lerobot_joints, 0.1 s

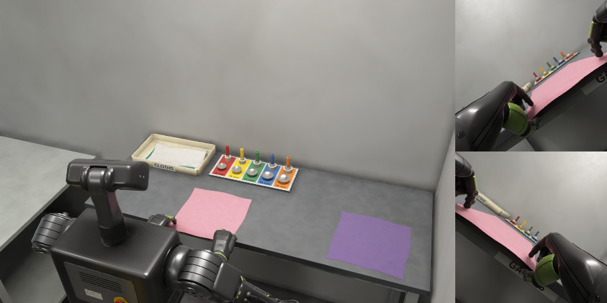R joints 18 48 -68 132 -44 -66 83, 415 -120 3, 67 9 -74, 73 11 67, 17, tips 15 25 124, 15 68 125, 7 44 74, -10 40 66, -21 40 59. L joints 29 43 -81 130 -44 -75 86, 420 88 2, 67 -9 -73, -73 9 -68, 17, tips 15 -25 124, 15 -68 125, 7 -44 75, -10 -40 66, -22 -40 59. Torso joints 391. Base. Camera -607 -575 1172, 76 31 -57, 35 -93 -5
{"right_j1.pos": 18.1, "right_j2.pos": 47.7, "right_j3.pos": -68.1, "right_j4.pos": 132.1, "right_j5.pos": -44.2, "right_j6.pos": -66.4, "right_j7.pos": 83.1, "right_grip.pos": 17, "right_thumb_x.pos": 14.8, "right_thumb_y.pos": 24.6, "right_thumb_z.pos": 124.5, "right_index_x.pos": 15.3, "right_index_y.pos": 68.4, "right_index_z.pos": 125.2, "right_middle_x.pos": 6.5, "right_middle_y.pos": 43.8, "right_middle_z.pos": 74.2, "right_ring_x.pos": -9.9, "right_ring_y.pos": 40.1, "right_ring_z.pos": 65.8, "right_little_x.pos": -21.0, "right_little_y.pos": 39.5, "right_little_z.pos": 59.3, "left_j1.pos": 29.3, "left_j2.pos": 42.6, "left_j3.pos": -80.5, "left_j4.pos": 129.6, "left_j5.pos": -43.6, "left_j6.pos": -75.3, "left_j7.pos": 86.4, "left_grip.pos": 17, "left_thumb_x.pos": 15.1, "left_thumb_y.pos": -24.5, "left_thumb_z.pos": 124.5, "left_index_x.pos": 14.9, "left_index_y.pos": -68.3, "left_index_z.pos": 125.1, "left_middle_x.pos": 6.6, "left_middle_y.pos": -43.8, "left_middle_z.pos": 74.5, "left_ring_x.pos": -10.2, "left_ring_y.pos": -40.4, "left_ring_z.pos": 65.6, "left_little_x.pos": -21.8, "left_little_y.pos": -39.5, "left_little_z.pos": 59.2, "t1.pos": 390.6, "forward.pos": 0.0, "left.pos": 0.0, "turn_left.pos": 0.0}

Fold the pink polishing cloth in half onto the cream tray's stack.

{"right_j1.pos": 14.9, "right_j2.pos": 46.9, "right_j3.pos": -68.4, "right_j4.pos": 127.7, "right_j5.pos": -57.0, "right_j6.pos": -63.7, "right_j7.pos": 90.5, "right_grip.pos": 17, "right_thumb_x.pos": 15.1, "right_thumb_y.pos": 23.9, "right_thumb_z.pos": 124.0, "right_index_x.pos": 15.2, "right_index_y.pos": 67.7, "right_index_z.pos": 125.1, "right_middle_x.pos": 6.5, "right_middle_y.pos": 43.8, "right_middle_z.pos": 74.8, "right_ring_x.pos": -10.0, "right_ring_y.pos": 40.0, "right_ring_z.pos": 65.3, "right_little_x.pos": -20.7, "right_little_y.pos": 39.6, "right_little_z.pos": 59.5, "left_j1.pos": 26.6, "left_j2.pos": 42.0, "left_j3.pos": -81.7, "left_j4.pos": 125.1, "left_j5.pos": -55.5, "left_j6.pos": -73.6, "left_j7.pos": 92.4, "left_grip.pos": 17, "left_thumb_x.pos": 15.0, "left_thumb_y.pos": -23.9, "left_thumb_z.pos": 123.9, "left_index_x.pos": 14.6, "left_index_y.pos": -67.9, "left_index_z.pos": 125.0, "left_middle_x.pos": 6.5, "left_middle_y.pos": -43.8, "left_middle_z.pos": 74.5, "left_ring_x.pos": -10.2, "left_ring_y.pos": -40.4, "left_ring_z.pos": 65.7, "left_little_x.pos": -21.3, "left_little_y.pos": -39.7, "left_little_z.pos": 58.7, "t1.pos": 390.5, "forward.pos": 0.1, "left.pos": 0.1, "turn_left.pos": 0.0}
